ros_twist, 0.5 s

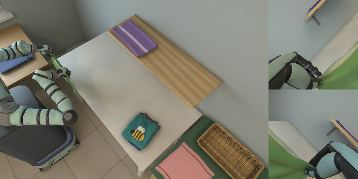R 442 -114 260, 24 8 -97, 96 9 25, 1, tips 12 30 105, 14 44 106, 4 44 105. L 442 115 259, 25 -6 -97, -97 3 -25, 1, tips 13 -28 105, 20 -41 105, 3 -43 105. Base. Camera 330 -950 1276, 33 40 -86, 77 -63 0

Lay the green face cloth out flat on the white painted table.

right_twist: {linear: {x: -0.017, y: 0.001, z: -0.030}, angular: {x: -0.01, y: 0.01, z: 0.00}}
right_gripper: {position: 0.000}
right_thumb: {thumb_x: 0.000, thumb_y: 0.000, thumb_z: 0.000}
right_index: {index_x: 0.000, index_y: 0.000, index_z: 0.000}
right_middle: {middle_x: 0.000, middle_y: 0.000, middle_z: 0.000}
left_twist: {linear: {x: -0.019, y: -0.001, z: -0.029}, angular: {x: 0.00, y: 0.02, z: 0.00}}
left_gripper: {position: 0.000}
left_thumb: {thumb_x: 0.000, thumb_y: 0.000, thumb_z: 0.000}
left_index: {index_x: 0.000, index_y: 0.000, index_z: 0.000}
left_middle: {middle_x: 0.000, middle_y: 0.000, middle_z: 0.000}
cmd_vel: {linear: {x: 0.000, y: 0.000}, angular: {z: 0.000}}
